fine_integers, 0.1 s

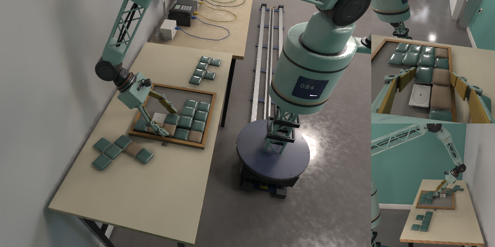R 418 -594 51, 0 63 -77, 100 -1 -1, 120. Base. Camera 1106 -345 915, -62 -15 -77, -23 97 -1
41791,-59361,5139,-18349,-18133,-6500,12020,0,0,0

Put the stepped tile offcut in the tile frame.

41791,-59361,4739,-18353,-18128,-6482,10749,0,1,0
